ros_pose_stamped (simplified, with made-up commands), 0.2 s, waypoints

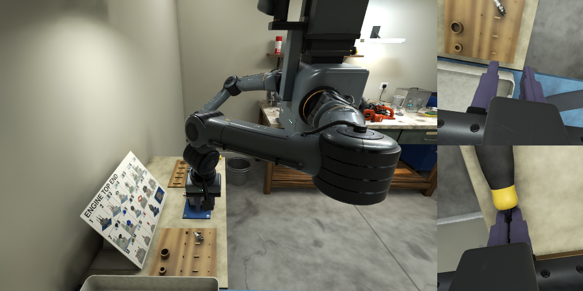R 473 -443 14, -6 0 -100, 1 100 0, 6. L 399 325 304, 0 -26 -97, -100 0 0, 30. Base. Camera 354 832 772, 1 -89 -46, -100 -1 0
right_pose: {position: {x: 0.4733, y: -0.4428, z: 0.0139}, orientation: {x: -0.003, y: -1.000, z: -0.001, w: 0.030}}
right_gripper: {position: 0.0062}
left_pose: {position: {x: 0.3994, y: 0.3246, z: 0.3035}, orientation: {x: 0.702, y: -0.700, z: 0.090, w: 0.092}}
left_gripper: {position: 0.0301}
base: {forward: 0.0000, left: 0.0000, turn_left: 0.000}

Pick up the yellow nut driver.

right_pose: {position: {x: 0.4733, y: -0.4421, z: 0.0249}, orientation: {x: -0.003, y: -1.000, z: -0.001, w: 0.029}}
right_gripper: {position: 0.0001}
base: {forward: 0.0002, left: 0.0000, turn_left: 0.000}
